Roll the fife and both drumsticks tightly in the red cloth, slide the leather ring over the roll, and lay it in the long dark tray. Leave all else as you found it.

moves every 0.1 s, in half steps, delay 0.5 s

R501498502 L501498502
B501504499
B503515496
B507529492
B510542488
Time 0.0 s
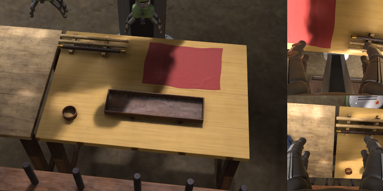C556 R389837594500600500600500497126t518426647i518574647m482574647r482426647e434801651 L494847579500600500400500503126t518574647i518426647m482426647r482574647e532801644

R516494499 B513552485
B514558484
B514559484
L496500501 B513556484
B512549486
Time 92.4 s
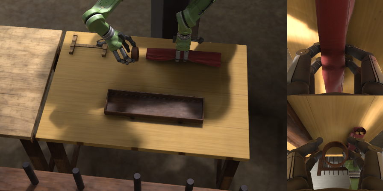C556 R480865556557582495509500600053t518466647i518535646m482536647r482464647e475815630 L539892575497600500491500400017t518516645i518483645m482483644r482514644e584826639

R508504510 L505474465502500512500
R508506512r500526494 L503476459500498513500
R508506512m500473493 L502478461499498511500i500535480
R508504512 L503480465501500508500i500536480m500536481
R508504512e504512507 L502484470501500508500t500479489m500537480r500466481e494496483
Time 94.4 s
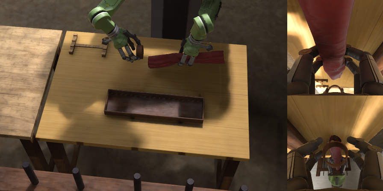C556 R484869562557582495509500600053t518466647i518535646m482536647r482464647e479819637 L540879558474597502491500400003t518509643i518490643m482482645r482514644e580825630

hold
Re499512496 Le499514496
Rm500468491r500531492e499520496 Le499520496
Re499526496 Le498526494
Re498524494 Le497526492
Rr500531491e498526494 Le497532492
Re498526494 L501496502e497530492
Rm500467490r500532491e496524495 Le499526490
Re496520493 Le499520490
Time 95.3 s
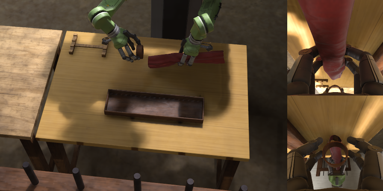C556 R484869562557582495509500600053t518466647i518535646m482536647r482464647e479822636 L539879558474597502491499400003t518509643i518490643m482482645r482514644e580828630

Re496514495 Le499516492
Re496510495 Le500512494
Re497508497 Le500510494
Rm500466490r500533491e497508497 Le500508494
Re497506497 Le501506496
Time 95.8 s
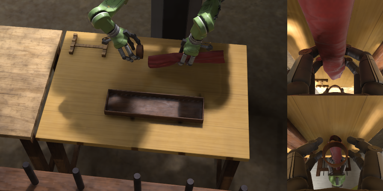C556 R484869562557582495509500600053t518466647i518535646m482536647r482464647e478828636 L540879558474597502491499400003t518509643i518490643m482482645r482514644e579835629

Re497504497 Le501504496
Rr500533490e497502497 Le501504496
Le498510494
Rm500465489r500534490 L501500502
hold
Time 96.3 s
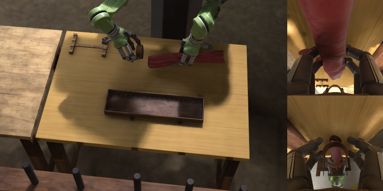C556 R484869562557582495509500600053t518466647i518535646m482536647r482464647e478831636 L539878558474597502491500400003t518509643i518490643m482482645r482514644e579838628

hold
hold
hold
Rm500464489
Rr500535489
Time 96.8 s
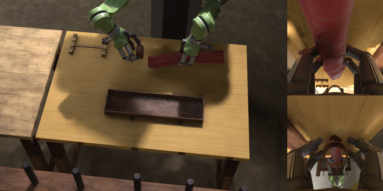C556 R484869562557582495509500600053t518466647i518535646m482536647r482464647e478832635 L539879558474597502491500400003t518509643i518490643m482482645r482514644e579840627

Rm500464488
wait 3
Rm500463488r500536489
hold
hold
R501500502 L501498502501500502500
R501502502501500497500 L501498502499500504500
R500506500503500495500m500463487r500537488 L503500501500500506500
R500508500504500494500 L503500501501500508500
R501508502504498494500m500462487 L501500502501500510500
R498508501503498495500 L501500502500500513500
R498508501503500495500 L503500501501500515500
R501508502504500494500 L503502501501500516500
R501508502504500494500r500538488 L501502502501500516500
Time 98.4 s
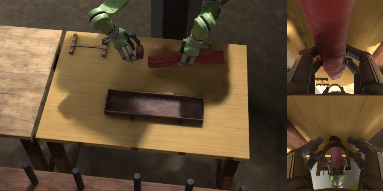C556 R484870562559581496509499600053t518466647i518535646m482536647r482464647e477832634 L540879558471596502491500400003t518509643i518490643m482482645r482514644e579841628

R498508501503500495500 L503500501501500516500
R498510501503500495500 L503500501501500515500
R500508500504500494500 L503500501501500515500
R500506500504498494500r500538487 L501500502502500512500
R500506500 L501500502501500510500
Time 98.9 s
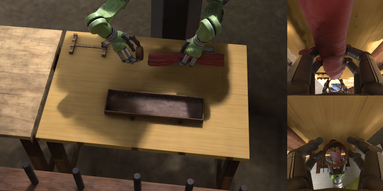C556 R484872562563578500507494600053t518466647i518535646m482536647r482464647e476832632 L539880558459591503491500400003t518509642i518490643m482482645r482514644e580842630

R501504502501500497500 L501500502500500506500
R501502502m500461487 L501500502499500504500
hold
hold
hold
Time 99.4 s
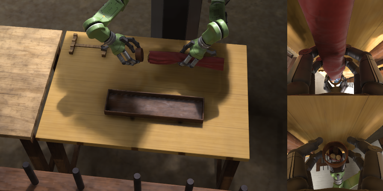C556 R484874562567574503506491599053t518466647i518535646m482536647r482464646e475832630 L539880558448585504491500400003t518509642i518490643m482482645r482514644e581843630

Rr500539487
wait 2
R502498499500496500500
R504500494501490502500
R509500489501482502500
R512502485499474503500
R513502483499470504500
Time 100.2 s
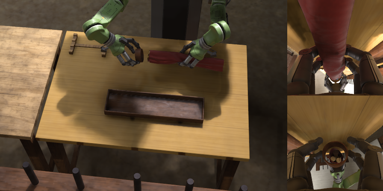C556 R484875562567574503507490599053t518466647i518535646m482536647r482464647e475832630 L539880558446584504491499400003t518509642i518490643m482482645r482514644e581844631

R513502483499470504500
R515502487499476503500
R516500492499486503500
R518500498
R519500500
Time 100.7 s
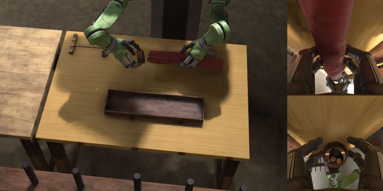C556 R486876559565575513491490599053t518466647i518535646m482536647r482464647e474829624 L539880558446584504491499400003t518509642i518490643m482482645r482514644e581844630

R518500503500500500500
R514500504
R511498507 L501498502
R507494508
R506490511
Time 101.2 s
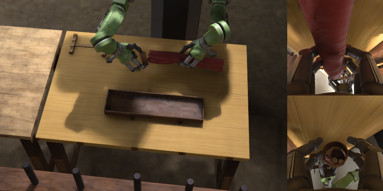C556 R490876557561576522477490597053t518466647i518535646m482536647r482464647e474826617 L539880558446584504491499400003t518509642i518490643m482482645r482514644e581844631

R506490513
R508490510499506504500
R510492509499510511500
R510492509497514516500
R511494507496518518500
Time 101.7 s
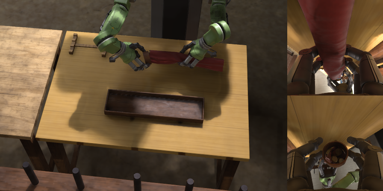C556 R493876558561576522477490597053t518466647i518535646m482536647r482464647e475826618 L539880558446584504491499400003t518509642i518490643m482482645r482514644e581844631

R511494507497520518500
R513494508500518519500
R515494508500518519500
R519494506500518519500
R516496505499516517500
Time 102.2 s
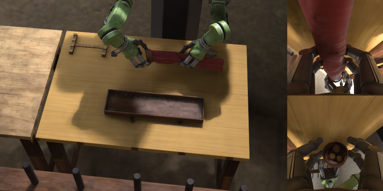C556 R495874560554583515488490599053t518466647i518535646m482536647r482464647e478829625 L539880558446584504491499400003t518509642i518490643m482482645r482514644e581844631

R512498504500512513500
R506498504501508508500
hold
hold
R503498501
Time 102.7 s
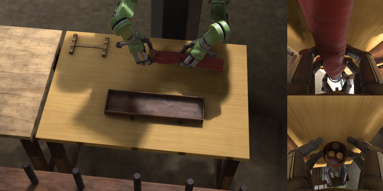C556 R499873561541591507506490599053t518466647i518535646m482536647r482464647e482832631 L539880558446584504491499400003t518509642i518490643m482482645r482514644e581844631

R507500502
R513500502
R522500501
R527500499
R532502500
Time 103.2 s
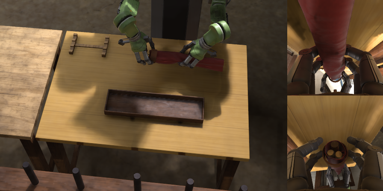C556 R499873561538592506510490599053t518466647i518535646m482536647r482464647e482833632 L539880558446584504491499400003t518509642i518490643m482482645r482514644e581844631

R534502499
R538502500
R540502499
R540502499
R539502502
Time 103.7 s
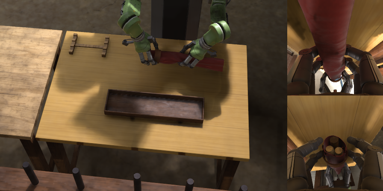C556 R505873561538592506510490599053t518466647i518535646m482536647r482464647e483834632 L539880558446584504491499400003t518509642i518490643m482482645r482514644e581844631

R537502502
R536500501
R532500500
R523502501
R517500501
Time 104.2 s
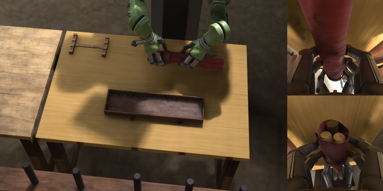C556 R515874560538592506510490599053t518466647i518535646m482536647r482464647e485835631 L539880558446584504491499400003t518509642i518490643m482482645r482514644e581844631

R513498500
hold
R501500502
hold
hold
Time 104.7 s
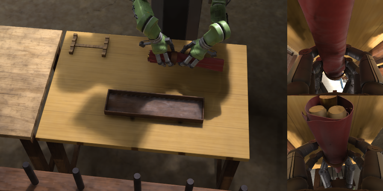C556 R523875560538592506510490599053t518466647i518535646m482536647r482464647e487836630 L539880558446584504491499400003t518509642i518490643m482482645r482514644e581844631

Rt500497500i500503500m500464488r500536488
Rt500491500i500509500m500470491r500530491
Rt500486500i500514500m500476494r500524494
Rt500485500i500515500m500482496r500518496
Rm500484497r500516497
Rm500487498r500513498
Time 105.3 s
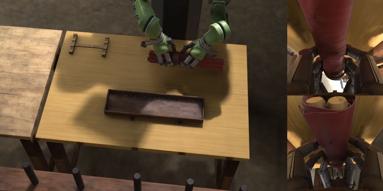C556 R524875560538592506510490599054t518465647i518535646m482536647r482464647e487836630 L539880558446584504491499400003t518509642i518490643m482482645r482514644e581844631

Rt500499500m500490499r500510499
Rm500493499r500507499
Rm500496499r500504499
Rm500498500r500501500
Rm500501500r500498500
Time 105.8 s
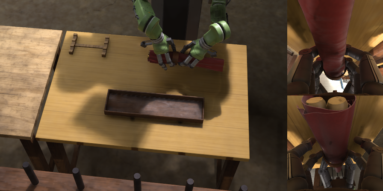C556 R524875560538592506510490599088t518448647i518552646m482537647r482463647e487836630 L539880558446584504491499400003t518509642i518490643m482482645r482514644e581844631

Rm500503500r500496500
Rm500506500r500493500
Rm500510500r500491500
Rm500511500r500490500
Rm500509500r500492500
hold
Rr500497500
hold
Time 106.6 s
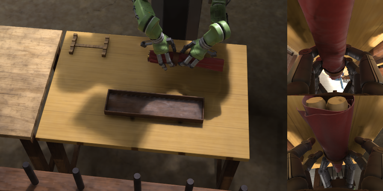C556 R524875560538592506510490599088t518448647i518552646m482540647r482459647e487836630 L539880558446584504491499400003t518509642i518490643m482482645r482514644e581844631

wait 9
R501496502
R501492502
R501484502
R501470502
R499456503
R492442503
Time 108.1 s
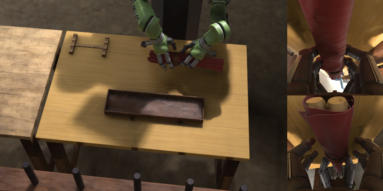C556 R524875560538592506510490599088t518448647i518552646m482552647r482448647e487836630 L539880558446584504491499400003t518509642i518490643m482482645r482514644e581844631

R482434502498500501500
R460438499494500502500 L500496500
R437446496491500505500 L499494496499500498500
R415458493487498506500 L496488487501500496500
R400466491484498508500e482456523 L492482477500500494500e495508466
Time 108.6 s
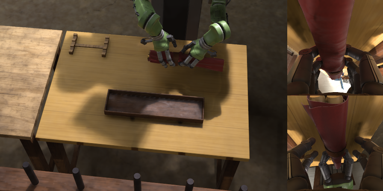C556 R524869560538592505510490599088t518448647i518552646m482552647r482448647e487834629 L539880558446584504491499400003t518509642i518490643m482482645r482514644e581844631

R393470489482500508500e482460523 L485474467500500494500e491504454
R393470489482500510500 L475466458500500494500e488494445
R393468489482500510500 L468460449498500494500e483482436
R396470491482500510500 L466460444498500494500e480480433
R396472491482500510500 L464458444499500496500e476478430
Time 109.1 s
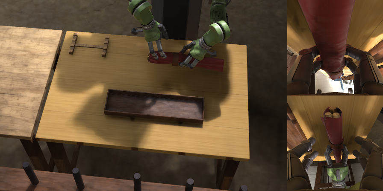C556 R508854558535594498510498599088t518448647i518552646m482552647r482448647e484824631 L539879556447585504491500400003t518509642i518490643m482482645r482514644e581845627

R398472490482500510500 L464458443499500496500
R413474491485500507500 L460458444499500496500
R433480495489500506500 L458456443499500496500
R459488497493500504500 L452456440499502498500
R481494500 L448456439499504498500
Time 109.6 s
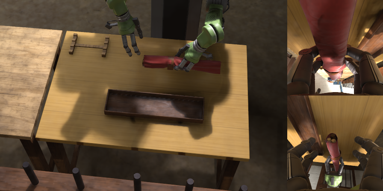C556 R480846555528594483510515598088t518448647i518552646m482552647r482448647e479818633 L532870543452588504491500400003t518509642i518490643m482482645r482514644e576841610

R496498501499500503500 L446456440
R501498502 L446456440497502499500
L449458441498502501500
L449460443498502501500
L456466451498502501500
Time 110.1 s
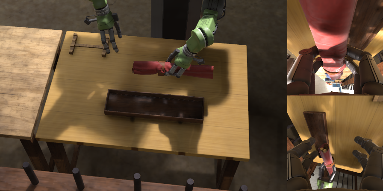C556 R462841552524593473509526596088t518448647i518552646m482552647r482448647e476817632 L520860527455589505490500401003t518509642i518490643m482482645r482514644e568830591

L465474463
L477484476
L489492487
hold
L502496499500500500500
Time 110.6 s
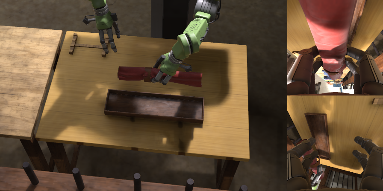C556 R461841552523593473508526596088t518448647i518552646m482552647r482448647e476817632 L506850511456590506487500401003t518509642i518490643m482482645r482514644e558815576

L503496501
hold
hold
hold
hold
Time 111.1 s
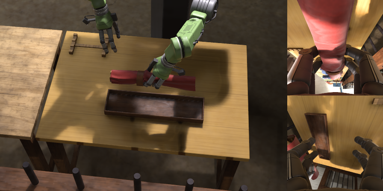C556 R461841552523593473508526596088t518448647i518552646m482552647r482448647e476817632 L501847506456590506487500401003t518509642i518490643m482482645r482514644e556810572

hold
hold
hold
hold
hold
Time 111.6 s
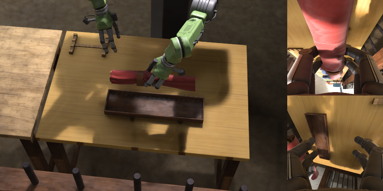C556 R461841552523593473508526596088t518448647i518552646m482552647r482448647e476817632 L501847506457590506487500401003t518509642i518490643m482482645r482514644e556810572

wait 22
L501498504
R503506503e498516494 L501506504e499508498
R503520503e498528494 L503518501e499520498
R503534501e499538496 L503532501e499534498
R500544500e499546496 L503542501e499544498
R501554502e499554498 L501554502e500550500
R501558502e500556500 L501558502e500550500
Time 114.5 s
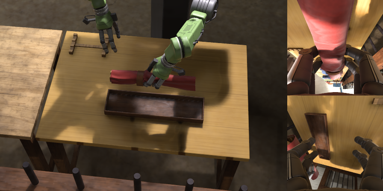C556 R461841552523593473508526596088t518448647i518552646m482552647r482448647e476818632 L501848506456590506487500401003t518509642i518490643m482482645r482514644e556811572

R503554503e500554500 L503552503e500548500
R503548501e499550498 L503548503e500548500
R501544502e499548498 L503544501e499546498
R501544502e499546498 L501544502e499544498
R501542502e499546498 L503540501e499542498
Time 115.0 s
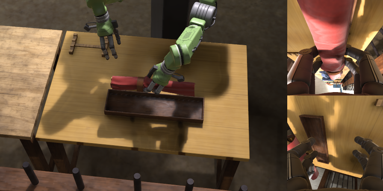C556 R461853552523593473508526596088t518448647i518552646m482552647r482448647e476828632 L501859506457590506487500401003t518509642i518490643m482482645r482514644e556820572

R503542501e499544498 L503540501e499542498
R503542501e499544498 L503540501e499542498
R503538503e499542498 L501536504e499540498
R501526504e499534496 L501524504e499534498
R501510502 L503510501e499518498
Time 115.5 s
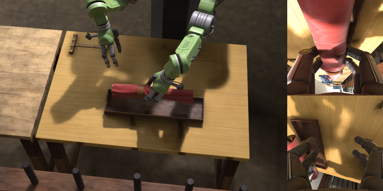C556 R461867552523593473508526596088t518448647i518552646m482552647r482448647e476843632 L501873506457590506487500401003t518509642i518490643m482482645r482514644e556835573

hold
hold
L501498504
hold
hold
